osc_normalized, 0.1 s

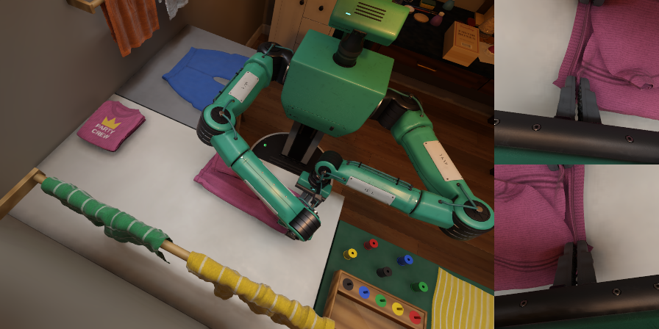R 546 71 798, -27 -2 -96, 7 100 -4, 3. L 442 78 798, 27 -5 -96, -8 -100 3, 5. Base. Camera 871 -35 1664, -48 -14 -87, -42 90 9

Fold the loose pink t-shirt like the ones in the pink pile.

[0.000, 0.000, 0.000, 0.000, 0.000, 0.000, 0.96, 0.000, 0.000, 0.000, 0.000, 0.000, 0.000, 0.91, 0.000, 0.000, 0.000]
